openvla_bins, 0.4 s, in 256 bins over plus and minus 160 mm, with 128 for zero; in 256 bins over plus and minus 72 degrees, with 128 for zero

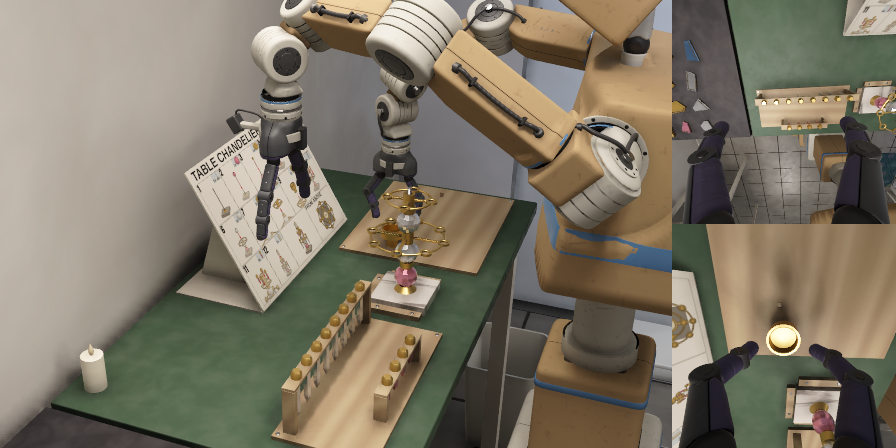R 121 -20 1934, 0 89 45, 93 17 -33, 59, tips 0 -38 146, 0 38 147. L -77 -22 1364, 0 89 45, 38 -42 82, 126, tips 0 75 146, 0 -74 147. Base. Camera 934, 0 -89 -45

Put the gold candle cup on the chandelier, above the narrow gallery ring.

127 150 138 128 128 128 121 128 128 128 128 128 128 128 128 128 128 128 128 255 128 128 128 128 128 128 128 128 128
